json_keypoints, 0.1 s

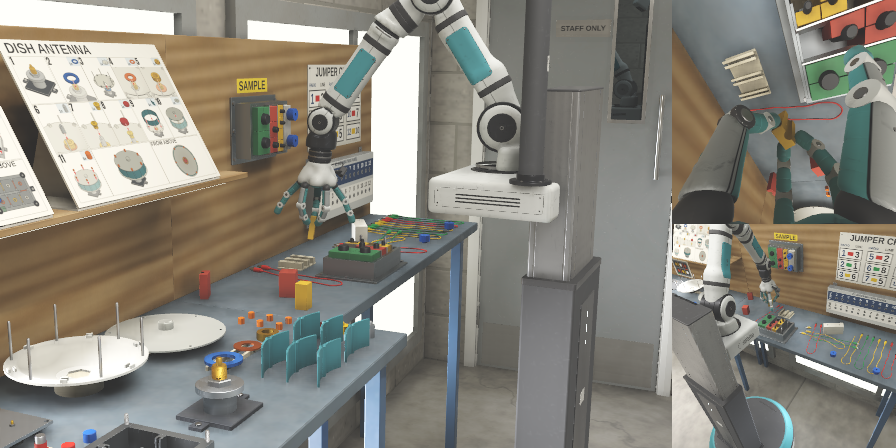R 516 115 147, 10 2 -99, -41 91 -3, 28, tips 0 -21 146, 97 -32 141, 13 18 146, -13 18 146, -97 -32 140. Base. Camera -515 1938 540, 46 -87 -19, -88 -47 0
{"arm": {"points": [503.7, 112.5, 266.4, 525.9, 92.9, 147.7, 506.6, 136.5, 146.5], "thumb": [0.0, -21.1, 145.6], "index": [97.1, -31.8, 140.7], "middle": [12.9, 18.0, 146.3], "ring": [-13.4, 17.9, 146.3], "little": [-97.4, -31.9, 140.4]}, "base": [0.0, 0.0, 0.000]}

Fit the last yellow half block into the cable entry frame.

{"arm": {"points": [501.4, 96.0, 266.8, 512.7, 81.2, 147.1, 508.4, 113.9, 147.2], "thumb": [0.0, -18.1, 145.1], "index": [98.1, -32.0, 140.6], "middle": [9.3, 16.0, 144.6], "ring": [-10.4, 16.4, 145.1], "little": [-97.2, -31.9, 140.5]}, "base": [0.1, 0.0, 0.000]}
